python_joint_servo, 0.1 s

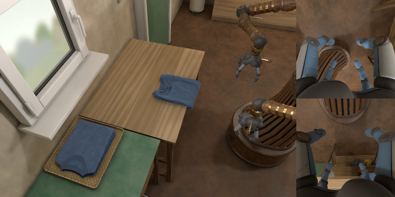R joints 31 63 -113 139 55 -97 71, 321 -12 880, 2 0 -100, 75 66 1, 162, tips 0 -91 179, 91 0 179, 0 91 179, -91 0 179. L joints 101 94 -135 136 57 -57 -103, 290 489 830, 0 0 -100, 82 57 0, 100, tips 0 60 179, 60 0 179, 0 -60 179, -60 0 179. Torso joints 379. Base. Camera 581 1395 2135, 24 -59 -77, -95 -31 -6
right.servo_j([0.539, 1.103, -1.975, 2.430, 0.952, -1.689, 1.232])
right.gripper.move(0.162)
right.move_thumb(0.000, -0.091, 0.179)
right.move_index(0.091, 0.000, 0.179)
right.move_middle(0.000, 0.091, 0.179)
right.move_ring(-0.091, 0.000, 0.179)
left.servo_j([1.768, 1.644, -2.363, 2.366, 0.992, -0.992, -1.790])
left.gripper.move(0.100)
left.move_thumb(0.000, 0.060, 0.179)
left.move_index(0.060, 0.000, 0.179)
left.move_middle(0.000, -0.060, 0.179)
left.move_ring(-0.060, 0.000, 0.179)
torso.move(0.379)
base.move(0.000, 0.000, 0.000)

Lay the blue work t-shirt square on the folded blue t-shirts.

right.servo_j([0.537, 1.106, -1.961, 2.436, 0.964, -1.698, 1.235])
left.servo_j([1.770, 1.653, -2.355, 2.373, 1.002, -0.993, -1.791])
left.gripper.move(0.101)
left.move_thumb(0.000, 0.061, 0.179)
left.move_ring(-0.061, 0.000, 0.179)
torso.move(0.353)
